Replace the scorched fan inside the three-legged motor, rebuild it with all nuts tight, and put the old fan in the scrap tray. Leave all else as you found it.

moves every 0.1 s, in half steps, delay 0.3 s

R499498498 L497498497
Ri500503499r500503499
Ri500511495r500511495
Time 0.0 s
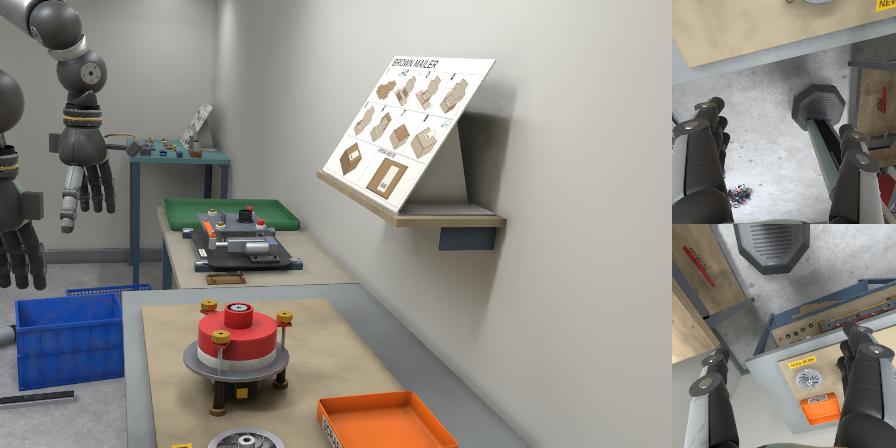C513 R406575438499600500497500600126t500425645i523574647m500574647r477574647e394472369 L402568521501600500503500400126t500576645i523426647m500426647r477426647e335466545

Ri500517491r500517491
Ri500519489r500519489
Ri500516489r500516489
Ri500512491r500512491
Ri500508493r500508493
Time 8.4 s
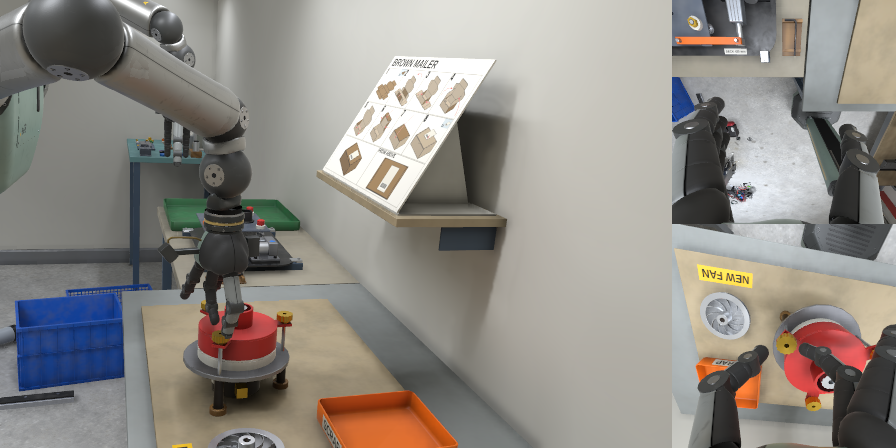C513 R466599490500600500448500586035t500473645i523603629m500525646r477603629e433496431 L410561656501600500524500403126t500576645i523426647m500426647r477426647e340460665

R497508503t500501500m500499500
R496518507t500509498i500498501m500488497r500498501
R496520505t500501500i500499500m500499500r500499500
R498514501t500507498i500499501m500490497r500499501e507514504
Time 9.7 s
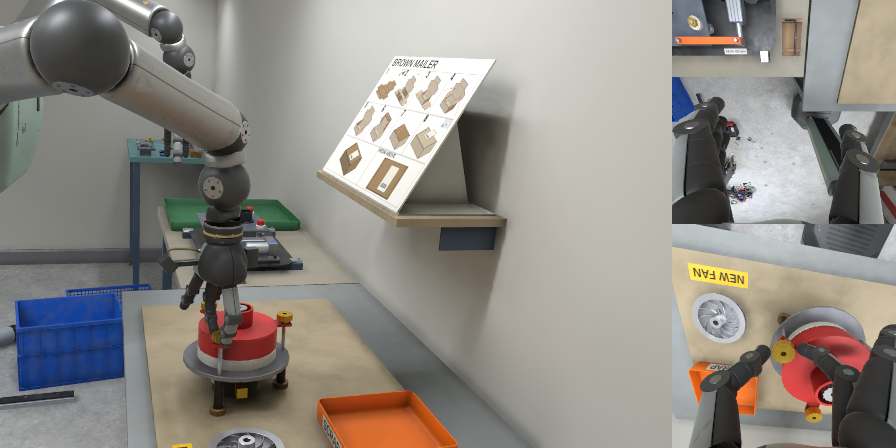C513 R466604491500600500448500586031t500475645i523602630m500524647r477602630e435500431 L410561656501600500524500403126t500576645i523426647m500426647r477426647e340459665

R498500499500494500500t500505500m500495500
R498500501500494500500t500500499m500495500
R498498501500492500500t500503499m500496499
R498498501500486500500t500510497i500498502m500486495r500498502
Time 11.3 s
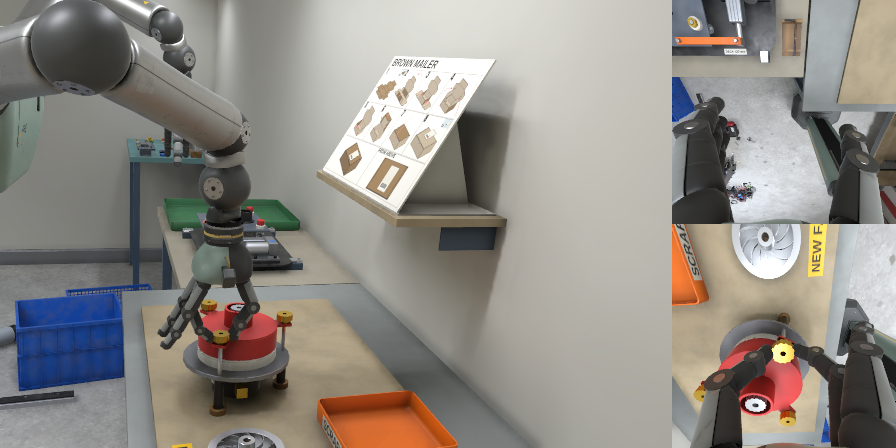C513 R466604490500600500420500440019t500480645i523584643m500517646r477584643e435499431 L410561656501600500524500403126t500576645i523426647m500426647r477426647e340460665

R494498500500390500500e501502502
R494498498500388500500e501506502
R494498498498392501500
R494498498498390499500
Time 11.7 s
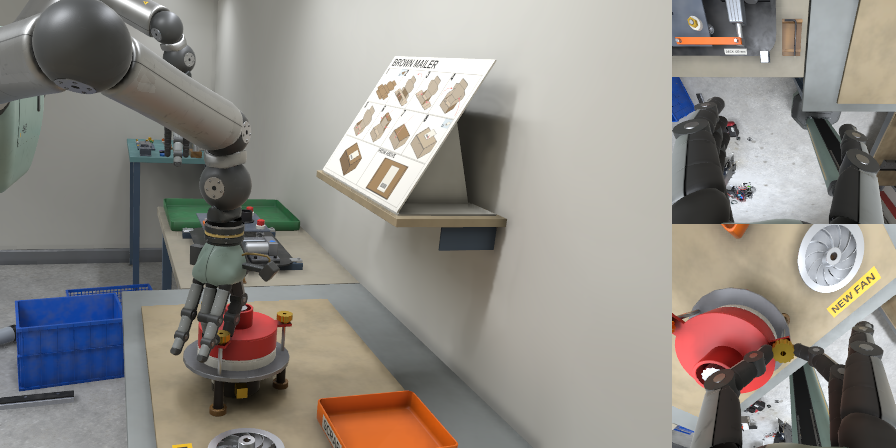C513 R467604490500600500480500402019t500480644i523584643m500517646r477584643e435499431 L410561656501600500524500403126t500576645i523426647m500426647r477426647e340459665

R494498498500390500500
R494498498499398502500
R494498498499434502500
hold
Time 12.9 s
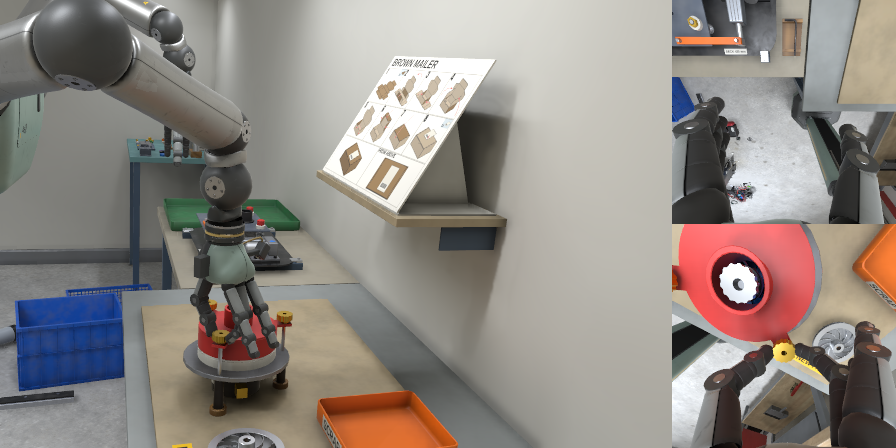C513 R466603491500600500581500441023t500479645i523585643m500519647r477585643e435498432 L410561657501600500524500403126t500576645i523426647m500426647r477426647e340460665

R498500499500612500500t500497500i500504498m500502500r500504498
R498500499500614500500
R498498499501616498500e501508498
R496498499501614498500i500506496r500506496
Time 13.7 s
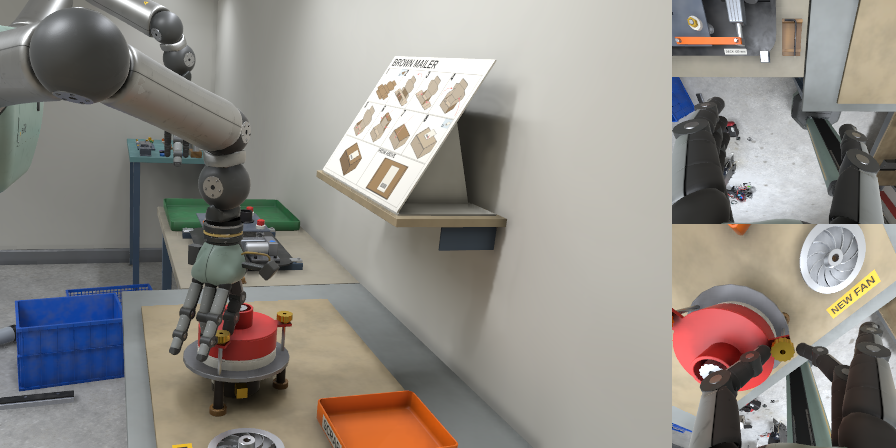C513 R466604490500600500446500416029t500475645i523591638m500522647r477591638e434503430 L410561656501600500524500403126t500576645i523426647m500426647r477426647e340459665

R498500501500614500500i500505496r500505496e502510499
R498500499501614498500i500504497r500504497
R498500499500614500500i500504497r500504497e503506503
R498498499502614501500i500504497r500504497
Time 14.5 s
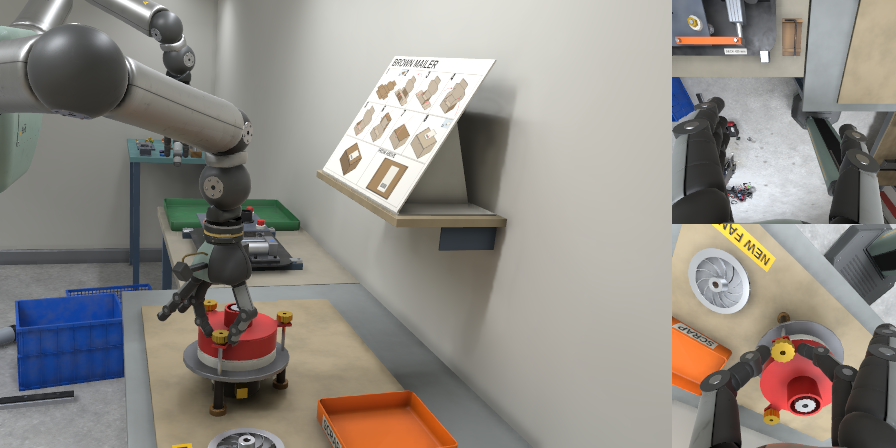C513 R466603491500600500425500566030t500475645i523599632m500523647r477599632e434507429 L410561656501600500524500403126t500576645i523426647m500426647r477426647e340459665

hold
hold
R496500499500496500500t500501500m500498500
R496500499500490500500t500505500m500494500
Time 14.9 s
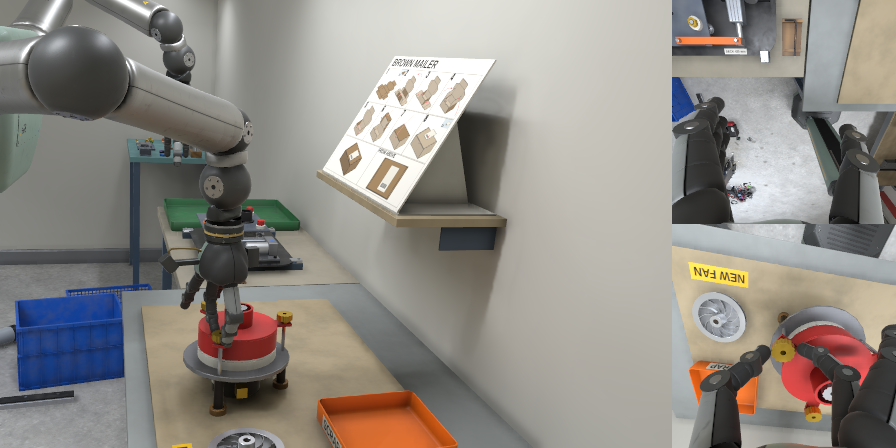C513 R466603491500600500448500585030t500475645i523602629m500523647r477602629e435506430 L410561657501600500524500403126t500576645i523426647m500426647r477426647e340459665

R496500499500482500500
R498500499500470500500t500505500m500494500
R498498499500438500500t500503499i500500501m500495498r500500501
R498498499500404500500t500508497i500496503m500486494r500496503
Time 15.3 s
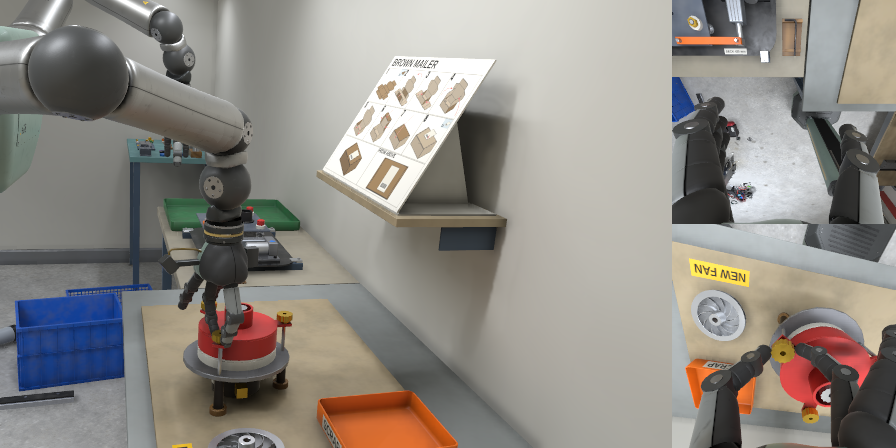C513 R466604491500600500439500579023t500478645i523602629m500519647r477602629e435506430 L410561656501600500524500403126t500576645i523426647m500426647r477426647e340459665

R498498499500386500500t500514494i500494505m500478489r500494505e501490502
R498498499500386500500t500516494i500491507m500477490r500491507
R498498501500386500500t500516494i500494504r500494504
R498496501500386500500i500497502r500497502e501488502
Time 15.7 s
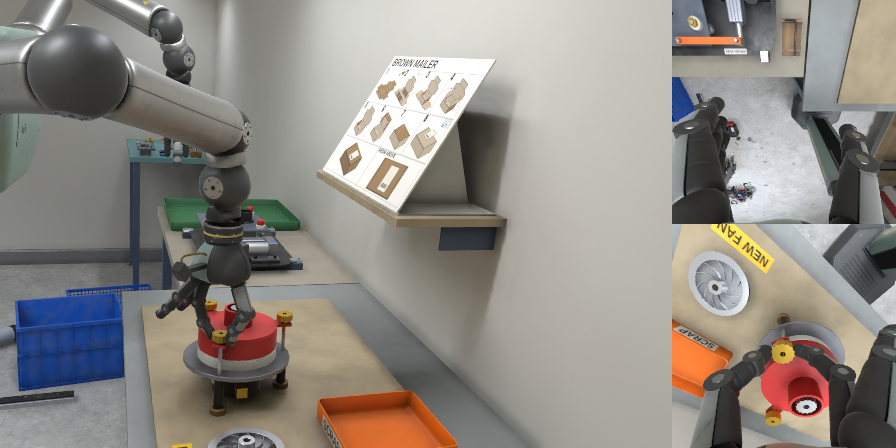C513 R466604490500600500405500530021t500479645i523597634m500517646r477597634e434506430 L410561656501600500524500403126t500576645i523426647m500426647r477426647e340459665

R496496501500384500500
R496498501500386500500i500501499r500501499
R496498501500384500500e502488507
R496496501500384500500
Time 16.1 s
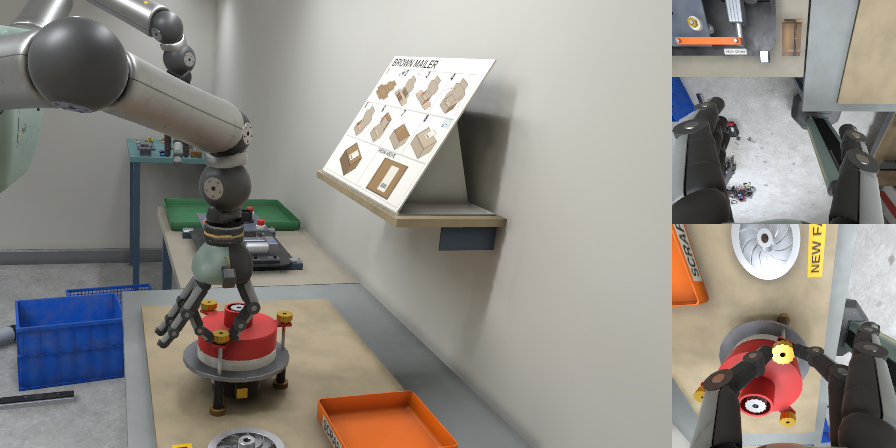C513 R466604490500600500415500448020t500479645i523587641m500516646r477587641e434504430 L410561656501600500524500403126t500576645i523426647m500426647r477426647e340459665

R494496500498384499500
R494498500498386499500
R494498500499386502500e505486512
R494498500499384502500
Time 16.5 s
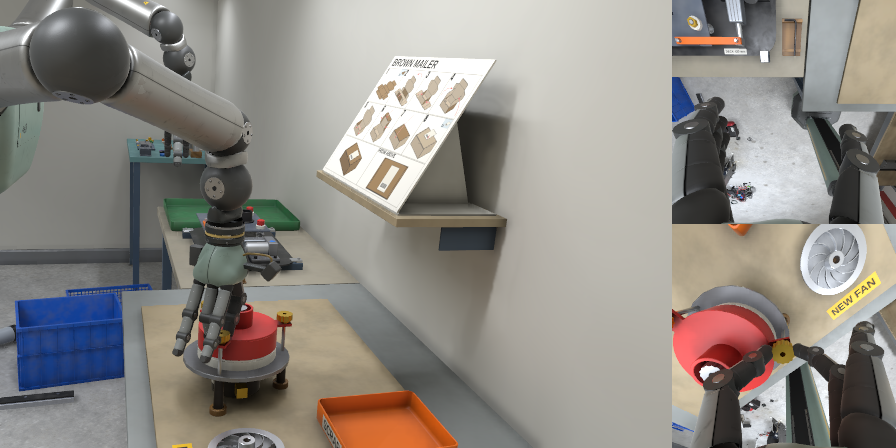C513 R467604490500600500486500401020t500479645i523584643m500517646r477584643e434501431 L410561656501600500524500403126t500576645i523426647m500426647r477426647e340459665

R494498498500382500500
R492496498500392500500
R493498496498434499500e504488509
Re504492507
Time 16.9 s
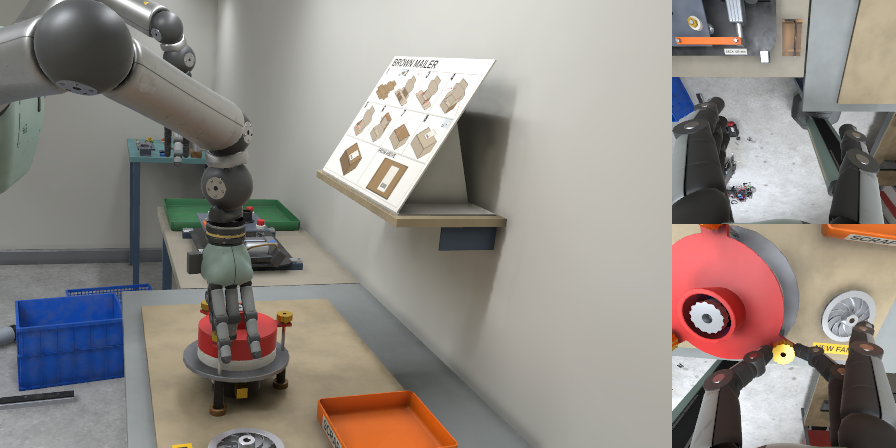C513 R467604491500600501574500432020t500479644i523584643m500517646r477584643e435499432 L410561657501600500524500403126t500576645i523426647m500426647r477426647e339460665

R495498496499496502500
hold
hold
R498498499500500500500
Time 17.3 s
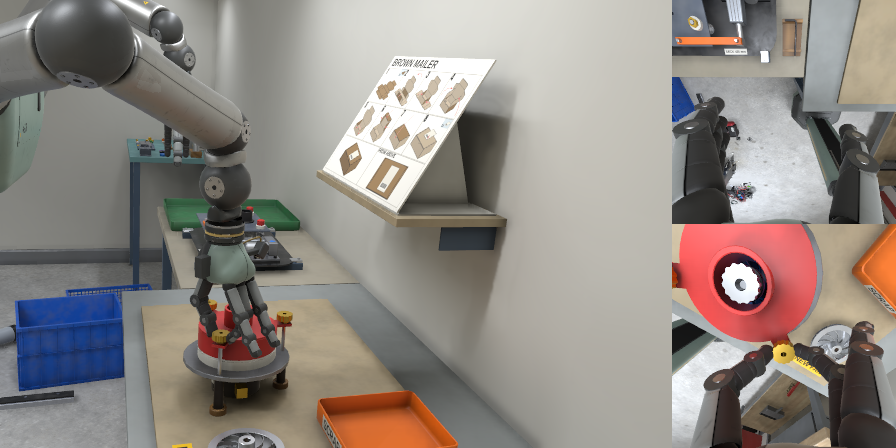C513 R467604491500600500586500448020t500480644i523584643m500517646r477584643e435498432 L410561657501600500524500403126t500576645i523426647m500426647r477426647e340459665

hold
R497498497
hold
R498498499500500500500
hold
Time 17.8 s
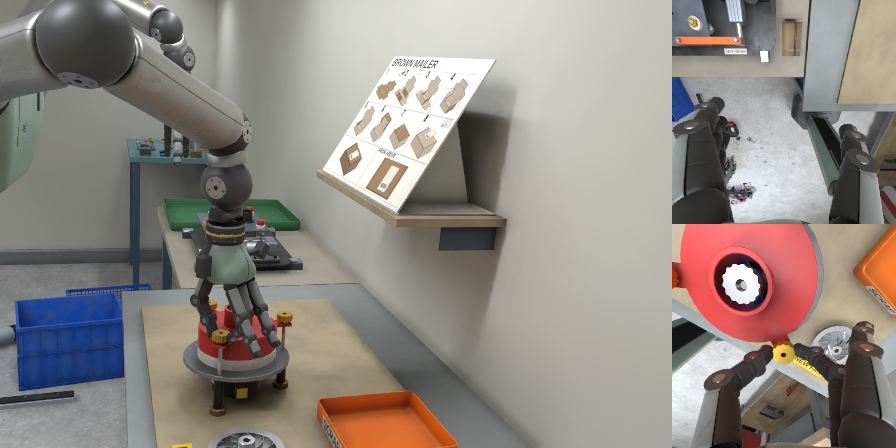C513 R467604491500600500586500449020t500480644i523584643m500517646r477584643e435498433 L410561656501600500524500403126t500576645i523426647m500426647r477426647e340459665

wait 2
Ri500505497r500505497
R497498497500504500500t500507498i500502499m500489496r500502499
R495498495500512500500t500499500i500499500m500500501r500499500
R495498495500524500500i500498501m500501500r500498501
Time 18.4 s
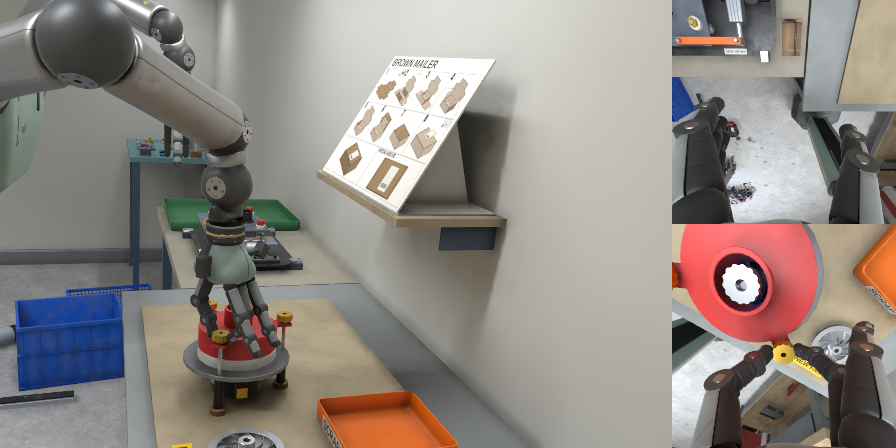C513 R467604491500600500586500449020t500480644i523585643m500517646r477585643e435498433 L410561656501600500524500403126t500576645i523426647m500426647r477426647e340459665

R495498496500538500500
R496498499500568500500t500499500m500500499
R496498499500596500500i500503499m500501500r500503499
R498498499502612501500t500497500i500504498m500503500r500504498e501508498
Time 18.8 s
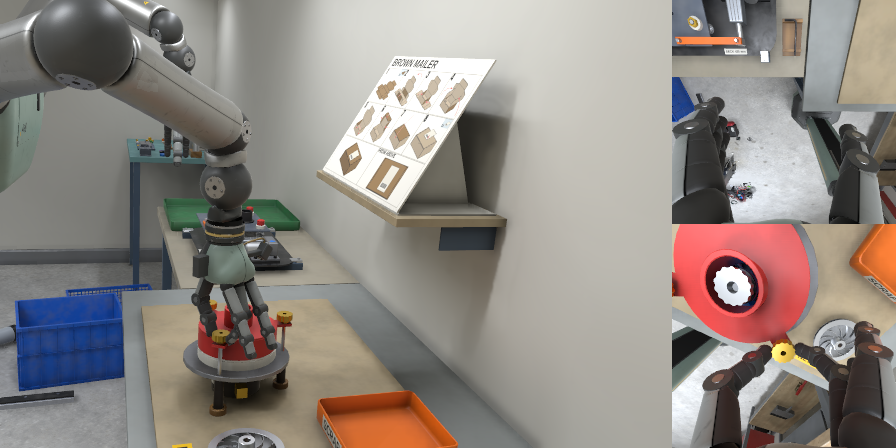C513 R466603491500600500575500434024t500478645i523584643m500520647r477584643e435499432 L410561657501600500524500403126t500576645i523426647m500426647r477426647e340459665

R498500499502614499500
R498498499501614498500i500505497r500505497
R496498499500612500500t500499500i500508495r500508495
R496498499500614500500t500501500i500506496r500506496e502506501
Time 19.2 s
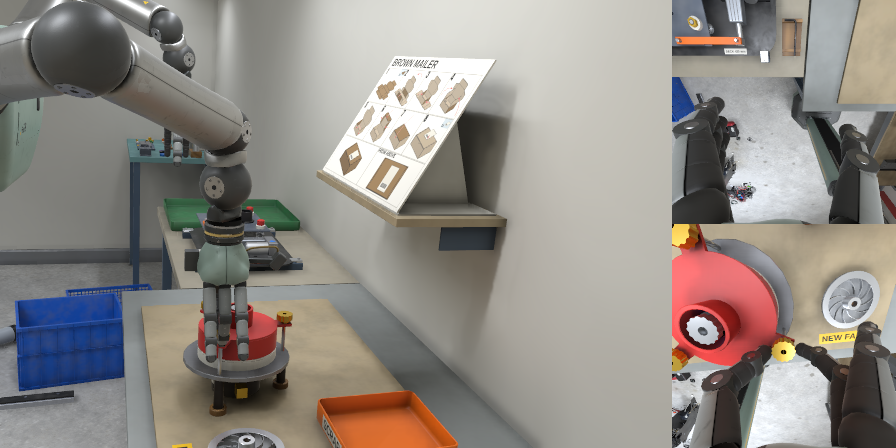C513 R466604490500600500506500400028t500476645i523587641m500522647r477587641e435501431 L410561656501600500524500403126t500576645i523426647m500426647r477426647e340459665

R498500499500614500500t500501500i500509493r500509493
R498498501502614501500i500507494r500507494
R498498499502614499500i500506495r500506495e500506500
R498500499501612498500i500505496r500505496
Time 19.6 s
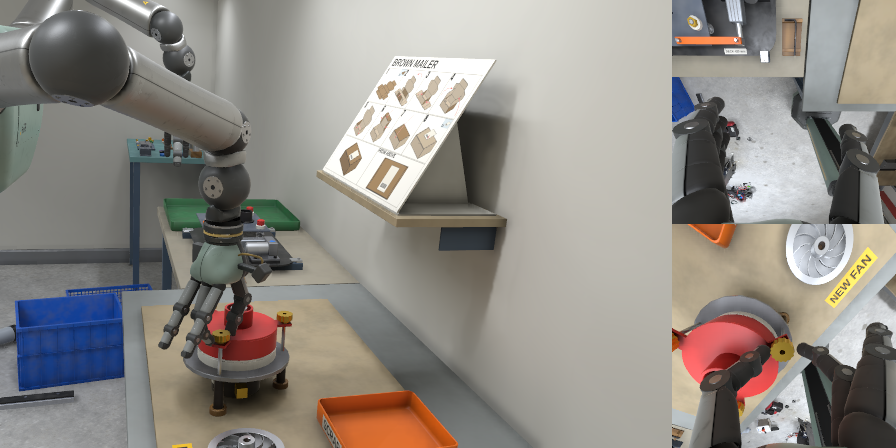C513 R466604490500600500429500429029t500476645i523595636m500523647r477595636e435503430 L410561656501600500524500403126t500576645i523426647m500426647r477426647e340459665

R498498501500614500500
R498498499502612501500t500499500
R498500499500612500500e502508499
R498500499500614500500i500501499r500501499
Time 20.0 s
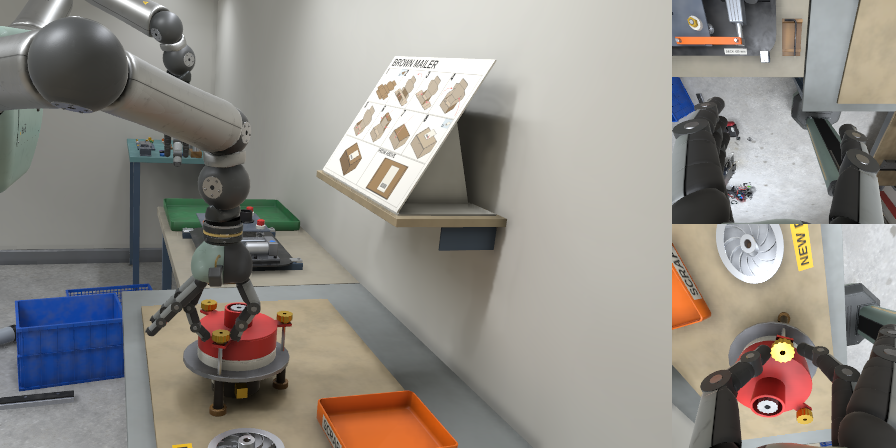C513 R466603491500600500400500509029t500476645i523602630m500523647r477602630e434505430 L410561656501600500524500403126t500576645i523426647m500426647r477426647e340459665

R500498500500608500500
R498498499500564500500
R498498499500524500500i500502498r500502498
hold
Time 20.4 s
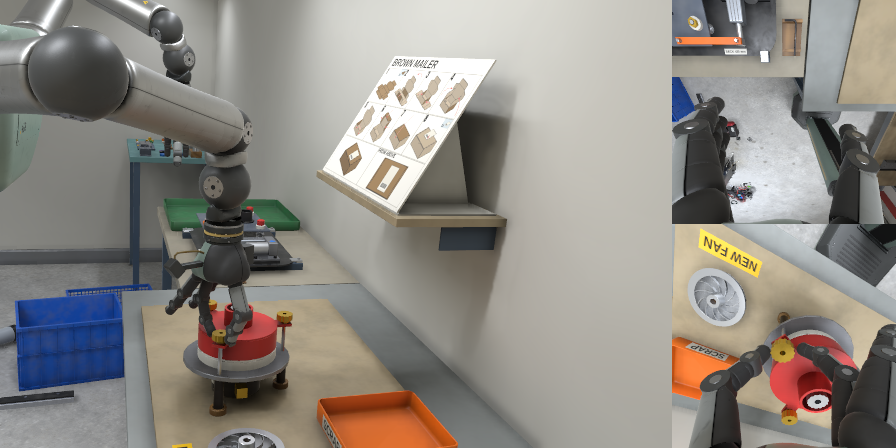C513 R466603491500600500444500583030t500475645i523601631m500523647r477601631e435507429 L410561656501600500524500403126t500576645i523426647m500426647r477426647e340459665

hold
R498498499501496498500t500501500i500502498m500497499r500502498
R498498499501490498500t500505500m500494499e500492500
R498498499500482500500
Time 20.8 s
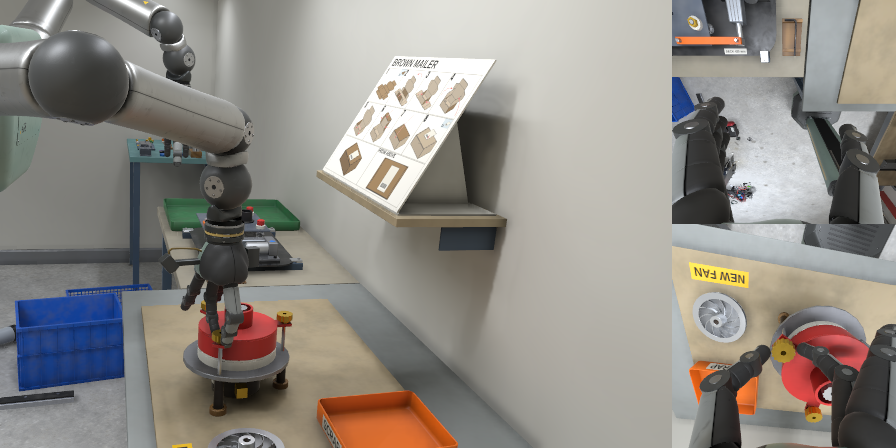C513 R466604491500600500448500585030t500475645i523601631m500523647r477601631e435508429 L410561656501600500524500403126t500576645i523426647m500426647r477426647e340459665

R496498499499470502500t500505500m500495500
R496498499500436500500t500502499i500502498m500496499r500502498
R498498499500402500500t500508497i500499500m500488495r500499500
R498498499500388500500t500514495i500497503m500480491r500497503e502486507
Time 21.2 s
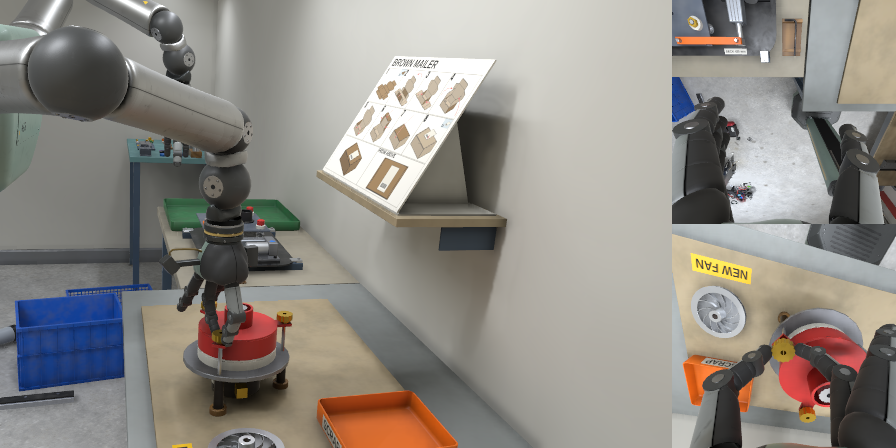C513 R466603491500600500432500573023t500478645i523600631m500519647r477600631e435507430 L410561656501600500524500403126t500576645i523426647m500426647r477426647e340459665

R498498499500388500500t500516494i500495504m500478490r500495504
R498498499498384499500t500516494i500495504m500478491r500495504
R498498499498382499500i500494504r500494504
R498498499500384500500i500495504r500495504e501490502
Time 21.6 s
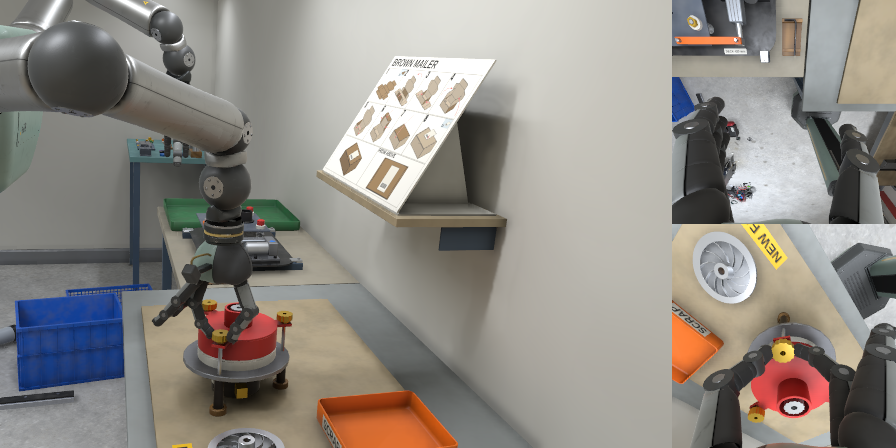C513 R466603491500600500400500499020t500479645i523595635m500517646r477595635e434505430 L410561656501600500524500403126t500576645i523426647m500426647r477426647e340460665

R498498499500384500500i500496503r500496503
R498498499500386500500i500496503r500496503
R498498499500386500500i500498501m500477490r500498501e502488507
R498498499498386499500
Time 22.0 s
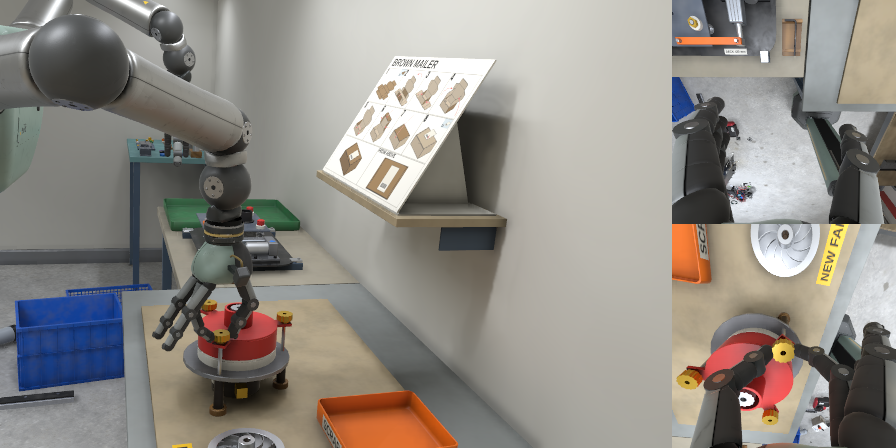C513 R466603490500600500437500422020t500480644i523590639m500517646r477590639e434503430 L410561656501600500524500403126t500576645i523426647m500426647r477426647e340459665

R498498499498386499500
R498498499500384500500
R498498499500384500500e502486507
R498498499500384500500
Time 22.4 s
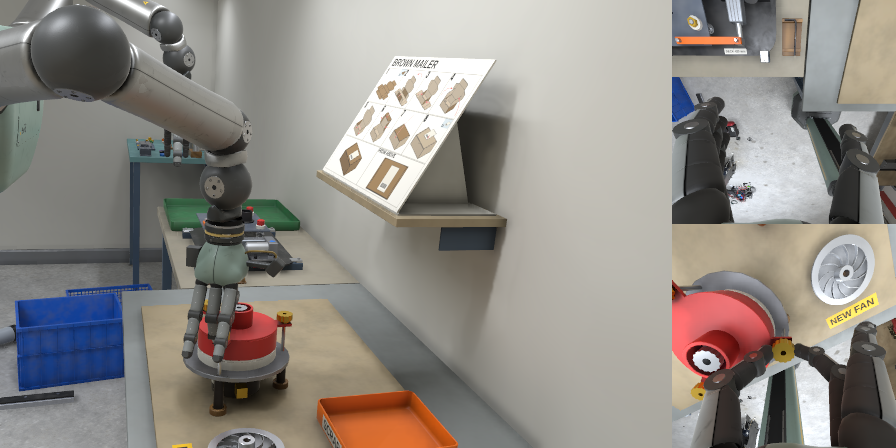C513 R466603490500600500506500400020t500480644i523584643m500517646r477584643e435501431 L410561656501600500524500403126t500576645i523426647m500426647r477426647e340459665

R498498499500392500500
R498498499500432500500
R496498499500476500500
R496498499500496500500
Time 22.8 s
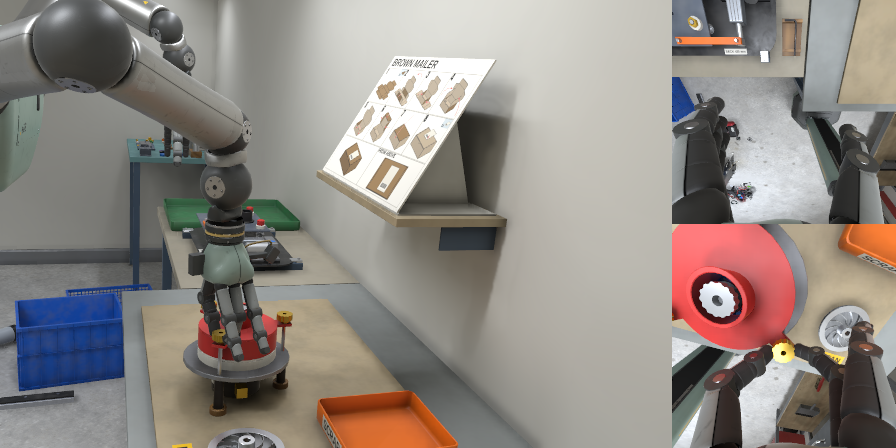C513 R467603491500600500579500439020t500480644i523584643m500517646r477584643e435499432 L410561657501600500524500403126t500576645i523426647m500426647r477426647e340459665

hold
Rt500511496i500504498m500483493r500504498
R498498499500504500500t500504499i500501499m500494498r500501499
R498498499500510500500t500499500i500499500m500500501r500499500
R498498499500522500500i500499501m500501500r500499501
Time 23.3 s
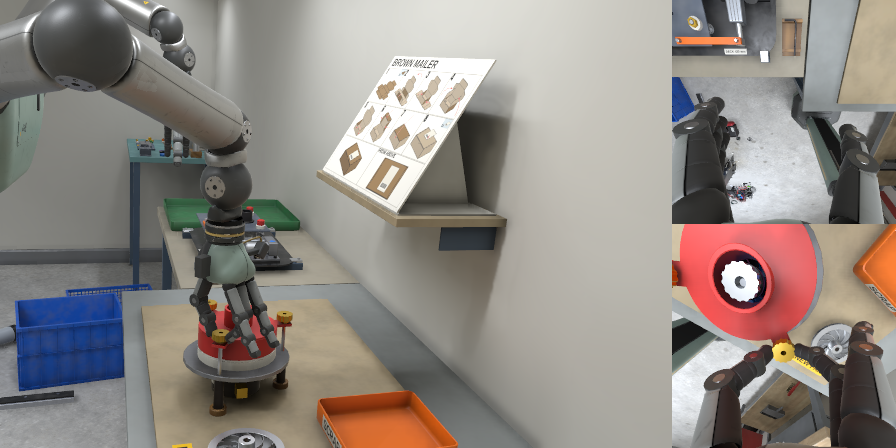C513 R467603491500600500585500448020t500480644i523584643m500517646r477584643e435498432 L410561656501600500524500403126t500576645i523426647m500426647r477426647e340459665

R499498498500536500500t500499500e501498502
R497498497500568500500t500499500m500500499
R496498499501598498500t500498500i500503499m500502500r500503499
R498500499501612498500t500498500m500503500
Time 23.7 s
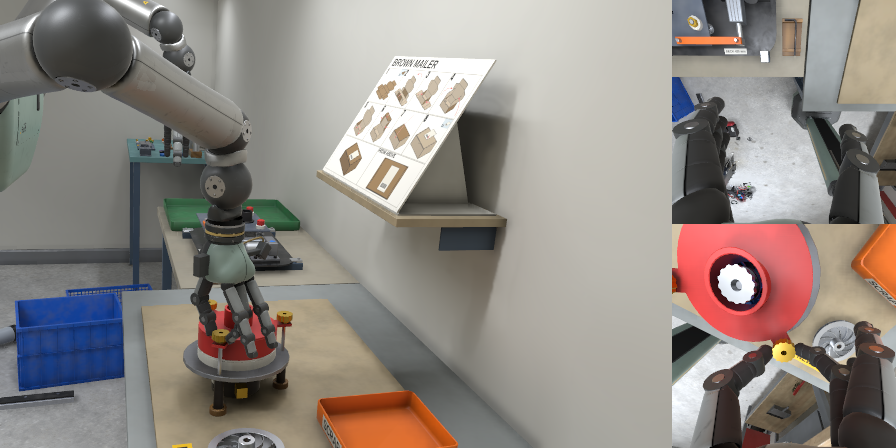C513 R466603491500600500578500438024t500478645i523584643m500520647r477584643e435499432 L410561656501600500524500403126t500576645i523426647m500426647r477426647e340459665

R498498499502614501500m500502500e502508501
R498498499502614501500i500507495r500507495
R498498499500616500500i500512491r500512491
R496500499500614500500i500510493m500501500r500510493
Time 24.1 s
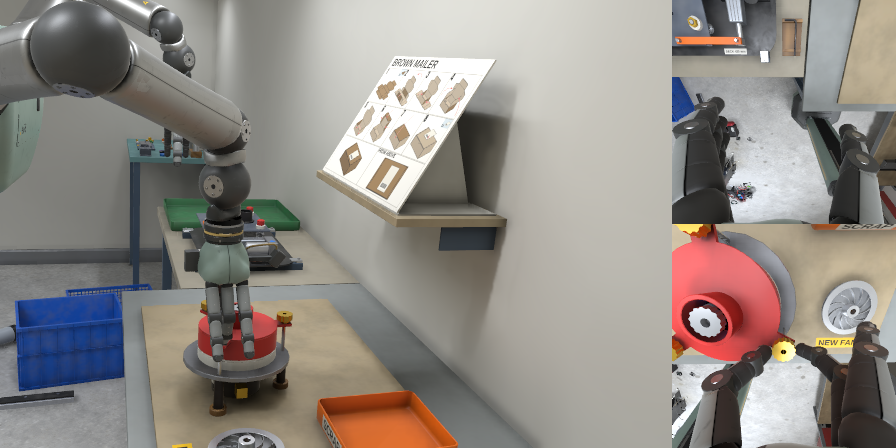C513 R466603490500600500518500402028t500476645i523586642m500522646r477586642e435501431 L410561656501600500524500403126t500576645i523426647m500426647r477426647e340459665

R496498499501612498500e501504502
R498498499501614498500i500510492r500510492
R498498501500614500500
R498500501502614501500i500504496r500504496
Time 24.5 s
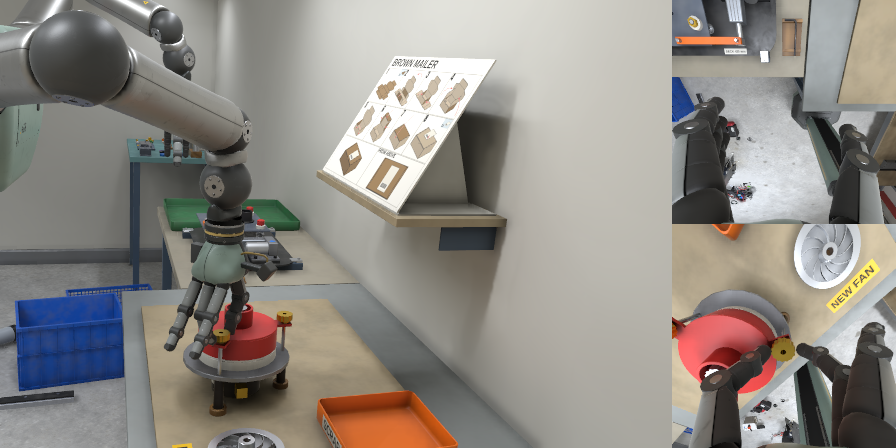C513 R466603490500600500437500423029t500476645i523594637m500522646r477594637e434503430 L410561656501600500524500403126t500576645i523426647m500426647r477426647e340459665

R498500499502612501500i500503498r500503498e501508498
R498498499500612500500i500502498r500502498
R498498499500614500500
R498500499501612498500e501506498
